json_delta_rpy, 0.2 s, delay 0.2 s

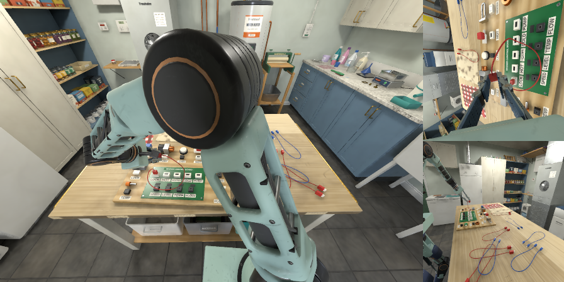R 402 409 206, 62 -7 -78, -76 -27 -59, 21. Base. Camera 3 140 678, 73 5 -68, 6 -100 0

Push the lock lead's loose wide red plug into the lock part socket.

{"arm": {"position": {"x": 0.1, "y": 23.9, "z": -9.7}, "rotation": {"roll": -7.1, "pitch": -1.1, "yaw": 9.0}, "grip": 0.00}}
